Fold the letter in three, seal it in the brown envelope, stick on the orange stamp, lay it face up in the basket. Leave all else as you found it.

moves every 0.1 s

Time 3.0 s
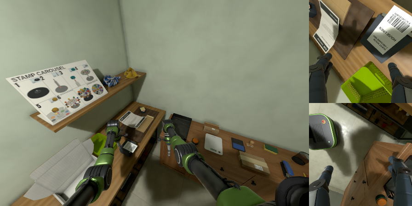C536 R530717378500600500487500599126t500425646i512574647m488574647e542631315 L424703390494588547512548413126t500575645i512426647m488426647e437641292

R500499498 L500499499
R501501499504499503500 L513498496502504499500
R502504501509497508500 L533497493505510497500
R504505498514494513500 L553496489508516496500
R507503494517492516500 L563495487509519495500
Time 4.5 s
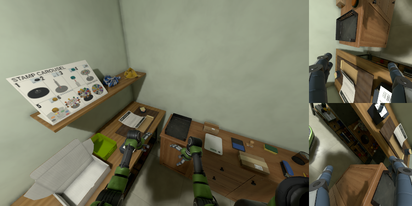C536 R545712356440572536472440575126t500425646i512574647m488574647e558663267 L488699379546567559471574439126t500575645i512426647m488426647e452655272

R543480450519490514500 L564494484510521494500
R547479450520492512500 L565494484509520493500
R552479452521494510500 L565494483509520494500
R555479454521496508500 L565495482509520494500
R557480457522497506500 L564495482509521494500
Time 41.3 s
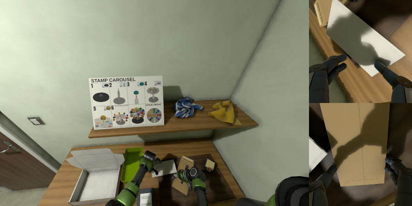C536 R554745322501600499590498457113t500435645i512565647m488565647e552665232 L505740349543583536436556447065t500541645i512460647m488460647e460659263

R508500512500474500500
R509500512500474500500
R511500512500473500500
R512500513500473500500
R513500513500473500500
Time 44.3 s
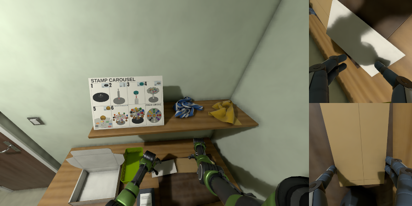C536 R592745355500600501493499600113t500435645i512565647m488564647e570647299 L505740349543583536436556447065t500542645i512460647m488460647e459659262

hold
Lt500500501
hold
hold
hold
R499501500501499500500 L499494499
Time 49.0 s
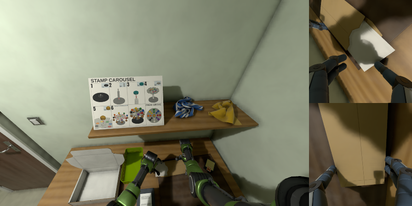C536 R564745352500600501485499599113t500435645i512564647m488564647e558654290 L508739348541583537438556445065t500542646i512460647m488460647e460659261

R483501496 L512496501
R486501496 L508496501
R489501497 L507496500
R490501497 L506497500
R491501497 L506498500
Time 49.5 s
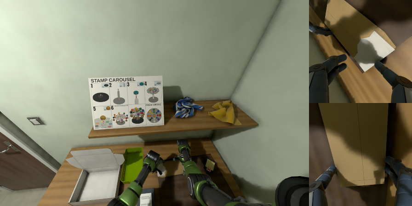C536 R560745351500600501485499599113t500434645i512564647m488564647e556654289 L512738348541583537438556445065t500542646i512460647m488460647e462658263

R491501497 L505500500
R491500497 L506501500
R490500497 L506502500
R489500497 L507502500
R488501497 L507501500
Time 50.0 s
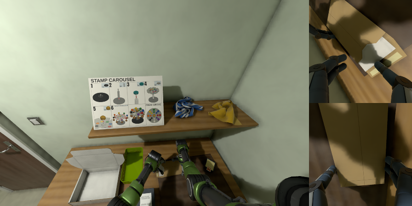C536 R557745351500600501485499599112t500435645i512564647m488564647e555655289 L514738349542583537438556445065t500542646i512460647m488460647e463657264

R488501497 L508500500
R487501497 L508499501
R488501497 L508499501
R489501497 L507499500
R491501497 L505500499
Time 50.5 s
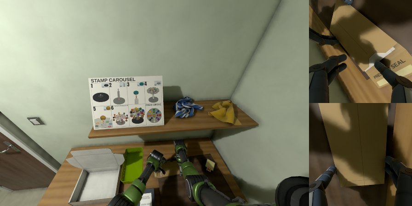C536 R553745351500600501485499599113t500434645i512564647m488564647e553655288 L517739350542583537438556445065t500542646i512460647m488460647e465656266

hold
hold
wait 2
L501499500
L501498500500499499500
L494495498
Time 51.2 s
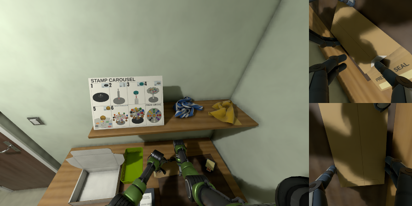C536 R552745350500600501485499599113t500434645i512564647m488564647e553655288 L519738350542583537438556445065t500542646i512460647m488460647e466656267

L483491496
L468489494
L457490492
L455497492
L460506493
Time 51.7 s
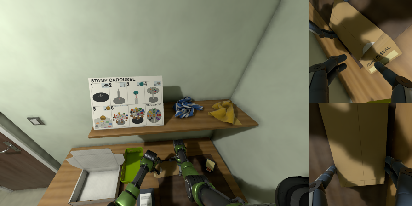C536 R552745351500600501485499599113t500435645i512564647m488564647e553655288 L506736348542583537439556445065t500542646i512460647m488460647e459659260

L474514496
L489517498
L505513500
L515506501
L515496501
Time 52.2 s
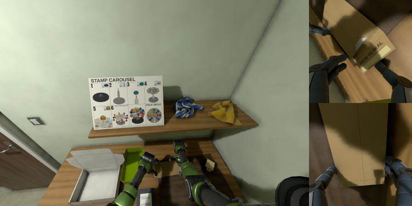C536 R552745350500600501485499599113t500434645i512564647m488564647e553655288 L504741347542583537439556445065t500542646i512460647m488460647e458660260

L510489500501499500500
L506482500503495497500
L506478500506490494500
L511478500508487492500
L517480501509485491500
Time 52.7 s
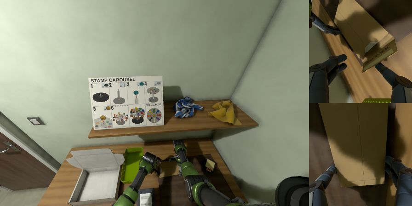C536 R552745350500600501485499599113t500434645i512564647m488564647e553655288 L508734348542578547448563442065t500542646i512460647m488460647e458661256

L522487501510485491500
L526493502511484492500
L526500501511484492500
L524505501511485493500
L519510500508489495500
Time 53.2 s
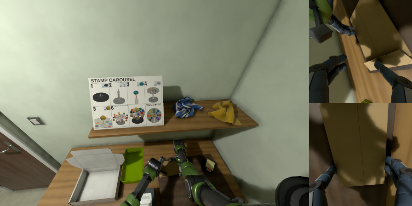C536 R552745351500600501485499599113t500434645i512564647m488564647e553655288 L517732350538567564465574443065t500542646i512460647m488460647e458662251

L515512501505494497500
L509513502
L505513504
L501509505
L500505505
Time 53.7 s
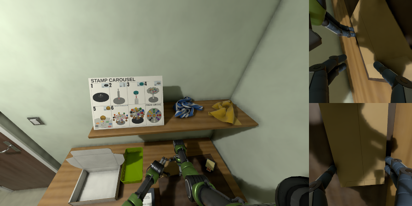C536 R552745351500600501485499599113t500435645i512564647m488564647e553655288 L521736351536563569470578445063t500539645i512460647m488460647e461661253

hold
Lt500504500
L499502497t500505500
L500501492t500506501
L500501485
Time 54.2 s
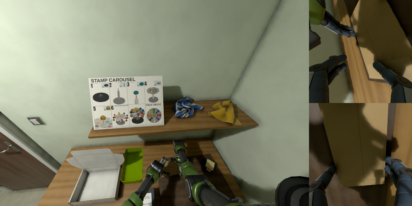C536 R552745351500600501485499599113t500434645i512564647m488564647e553655288 L521737351536563569471578445061t500538645i512460647m488460647e461661254

L501501480t500507501
L502501476t500508500
L501501477t500508500
L498496485t500509500
R497501498 L493491495499501500500t500509500
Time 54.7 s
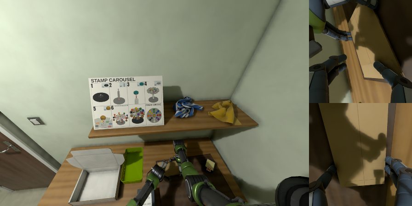C536 R552745351500600501485499599113t500435645i512564647m488564647e553655288 L522736344536563569470578445064t500541646i512460647m488460647e459663249

R490501497 L485491502496505502500t500509500
R482501495 L477495505493510505500
R475500494 L472499504491513507500t500498500
R472500494 L469501504490515508500t500495500
R470501494 L469501504490515508500t500494500
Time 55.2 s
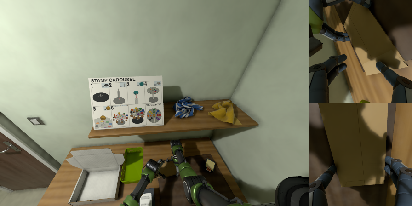C536 R545745349500600501485499599112t500435645i512564647m488564647e551655287 L513735346540572557457570443068t500544646i512460647m488460647e457663250

R470501494 L469501504489516508500
R470501493 L469502504489516509500
R472501494 L471502503490515508500
R479501495 L479501502493510506500
hold
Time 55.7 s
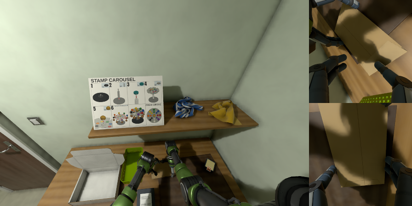C536 R535745348500600501485499599113t500435645i512564647m488564647e547655286 L502736347542582539440557444065t500542646i512460647m488460647e457661257

R494500497 L495500500498502502500
hold
hold
hold
Rt500507501i500494501m500494501 L497500498t500492500i500508500m500508500
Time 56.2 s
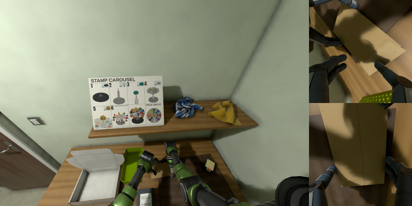C536 R534745348500600501485499599112t500435645i512564647m488564647e547655286 L501736347541583537438555444065t500542646i512460647m488460647e457660258

Rt500499500i500500501m500500501 L495502497t500497500i500502500m500502500
R498500498t500498500i500502500m500501500 L494503496t500487498i500510499m500510499
Rt500497500i500503500m500502500 L495505497t500495500i500505500m500505500
R498498499t500497500i500503500m500503500 L496506497t500495500i500505500m500505500
R499497499t500493500i500507500m500507500 L497509497t500495500i500504500m500504500
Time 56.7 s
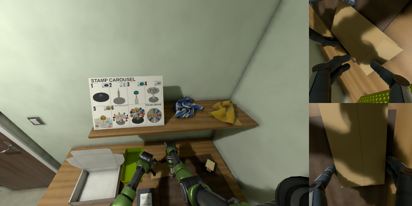C536 R534745348500600501485499599121t500430645i512569647m488568647e547655286 L500738346541583537438556444046t500531645i512469647m488469647e457661257

Ri500505500 L497510496t500484496i500512497m500512497
R499497499t500497501m500503500 L497510496t500496499i500504499m500504499
L497507497t500504501i500499501m500499501
hold
hold
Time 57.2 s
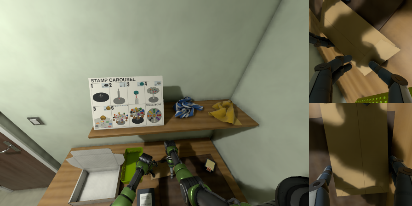C536 R534744348500600501485499599126t500426646i512573647m488573647e547656286 L499741345541583537438556444039t500528645i512472647m488472647e456661257

hold
L500502499t500503501i500499500m500499500
L500504499
L500505499
L500506499t500504501
Lt500505501
Lt500507502
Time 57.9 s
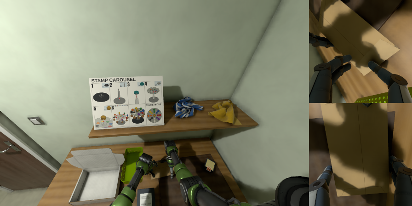C536 R534744348500600501485499599126t500426646i512573647m488573647e547656287 L499742346541583537438555444038t500526644i512471647m488471647e457661258

Lt500508502
Lt500509502
Lt500510503
Lt500511503
Rt500508500i500492500m500492500
Rt500511500i500488500m500488500 Lt500512503
Rt500511499i500489499m500489499 Lt500512502
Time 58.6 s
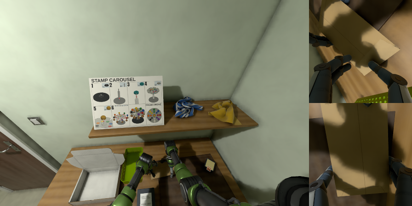C536 R534744348500600501485499599115t500433646i512565647m488565647e547655287 L499741346541583537438555444039t500527645i512471647m488471647e457661258

Rt500499500i500501500m500501500 Lt500513502
Rt500504503i500498502m500498502 Lt500513502
R500499500t500510504i500493503m500493503 Lt500514502
R500499501501500500500t500514504i500490503m500490503 L499503498t500514502
R500498502t500514502i500490502m500490502 L496496498t500514502
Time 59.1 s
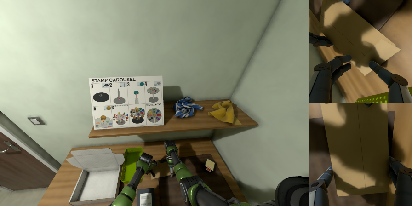C536 R534744348500600501485499599114t500433647i512565647m488565647e547655287 L499741346541583537438555444040t500528645i512471647m488471647e457661259

R499492507505500501500t500513502 L493485497t500514502
R498483515510500501500 L490471497t500513502
R496479517512502505500 L490457498505501500500
R493480511509506511500 L490447499513500501500t500494499
R491485504505509516500 L490442498520500501500t500489499
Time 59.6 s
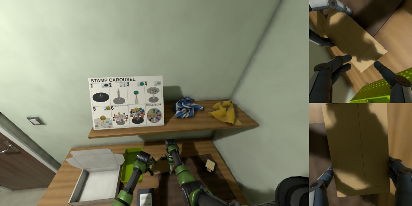C536 R532739353493599512489487599113t500435646i512565647m488565647e548658281 L495728345541581542438559448051t500538647i512471647m488471647e454663251

R490489500502511520500 L490440498524499501500t500490499
R489490500501511521500 L490439497525498499500t500494499
R488491500500511521500 L490439496525496498500
R487492500500511521500 L489443494525495495500
R486492500500512521500 L487448492524495492500
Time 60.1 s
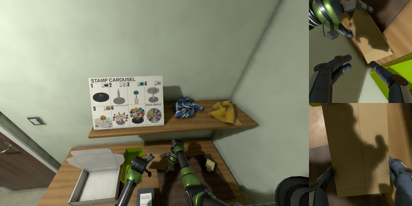C536 R527735353468593516508486599113t500435646i512565647m488565647e552659278 L491704345540562568441574468042t500530646i512471647m488471647e447665235

R485492500501512521500 L485461492522495488500
R484492500501512521500 L481475493520496485500
R484492500501512521500 L483488495510491476500
R483493500501512521500 L488495496495484464500
R482493501501512521500 L494498498481478453500
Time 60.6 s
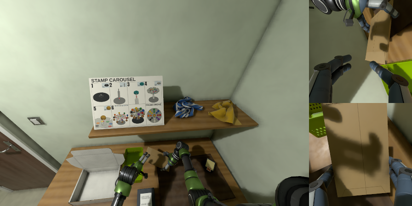C536 R520732354446581524528490596113t500435646i512565647m488565647e555661275 L486695344544538581470592473042t500530646i512471647m488471647e443665220

R480494501500513521500 L498499499473475446500
R479494501500513521500 L500500500470474443500
R478494501500513521500 L500499499469474442500
R477494501500513521500 L500498499468475442500
R475494501499513520500 L500498498468475442500
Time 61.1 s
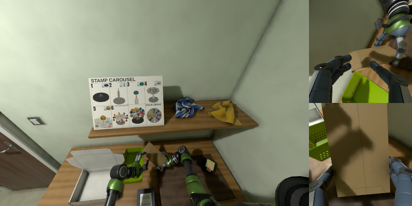C536 R511729355431563535546501589113t500435646i512565647m488565647e556662272 L485695343544537582552564443042t500530646i512471647m488471647e445665221

R472495501499513520500 L500498499469475442500
R470496502498513520500 L500499499469474442500
R471498503498512519500 L500499499469474442500
R475499503498510516500 L500499499468474442500
R481500502498507511500 L495507500474480447500
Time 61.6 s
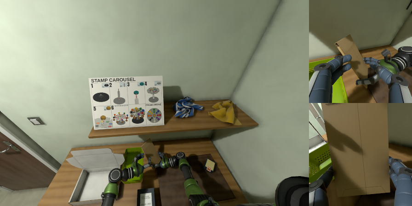C536 R500728357423546545557517580113t500435646i512565647m488565647e555662271 L485695344544538581590480461042t500530646i512471647m488471647e446665220

L485520502486489457500
L478530504497496469500
R498499499 L476533507503500479500
L481526506503501486500
L489516504
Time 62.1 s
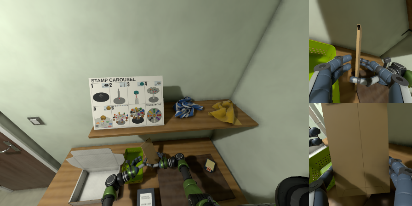C536 R498728357423544546559520579113t500435646i512565647m488565647e554662271 L478706346553524581577445467042t500530646i512471647m488471647e446665227

hold
hold
hold
hold
hold
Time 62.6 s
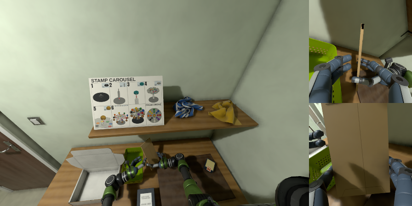C536 R498728357423544546558520579113t500435646i512565647m488565647e554662271 L478706346553523581576444467042t500530646i512471647m488471647e446666229

hold
R500499500
R500499500
hold
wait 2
L509504514t500495500i500506500m500506500
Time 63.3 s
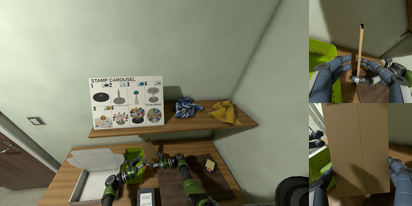C536 R498728357423544546558520579113t500435646i512565647m488565647e554662272 L478706346553523581576444467042t500530646i512471647m488471647e446666229

L516509528500499499500
L521510535t500494500i500506500m500506500
L519509531t500494500i500506500m500506500
L513505520t500494500i500506500m500506500
Lt500494500i500506500m500506500
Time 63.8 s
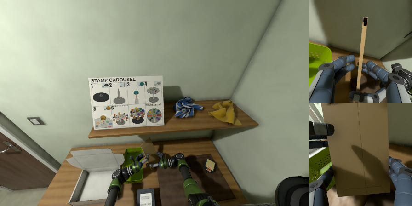C536 R498728357423544546558520579113t500435646i512565647m488565647e554662271 L484710357553523582575443467025t500522646i512480647m488480647e445665241

Lt500494500i500506500m500506500
Lt500494500i500506500m500506500
Lt500494500i500506500m500506500
Lt500494500i500506500m500506500
Lt500494500i500506500m500506500
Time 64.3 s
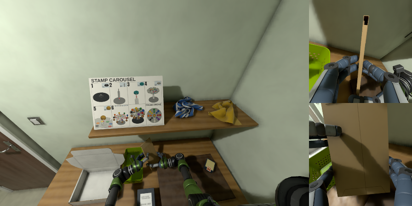C536 R498728357423544546558520579113t500435646i512565647m488565647e554662272 L485710358553523582576443467008t500513646i512488647m488488647e445665243

Lt500494500i500506500m500506500
Lt500499499i500502499m500502499
Lt500492496i500507497m500506497
Lt500485492i500512494m500511494
Lt500480490i500515493m500515493
